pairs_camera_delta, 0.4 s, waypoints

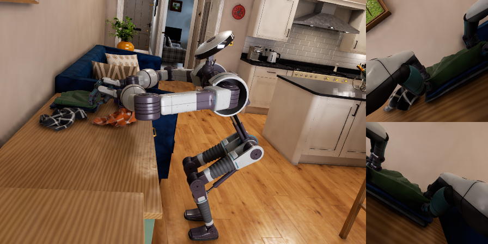R -584 -196 1839, -74 67 8, -63 -64 -45, 0, tips 25 43 153, 34 65 153, 11 62 155. L -549 -119 1654, -75 63 21, 66 69 30, 1, tips 23 -40 153, 30 -63 155, 3 -61 153. Base. Camera 1436, 15 -92 -35

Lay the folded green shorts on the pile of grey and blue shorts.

R: position x=-4 y=-4 z=-2 grip=+47 thumb thumb_x=-4 thumb_y=-21 thumb_z=+0 index index_x=-5 index_y=+29 index_z=+1 middle middle_x=-5 middle_y=+31 middle_z=+0 | L: position x=-4 y=-4 z=-2 grip=+45 thumb thumb_x=-2 thumb_y=+17 thumb_z=-1 index index_x=+0 index_y=-30 index_z=+0 middle middle_x=+3 middle_y=-32 middle_z=+1 | base forward=+0 left=+0 turn_left=+0.0
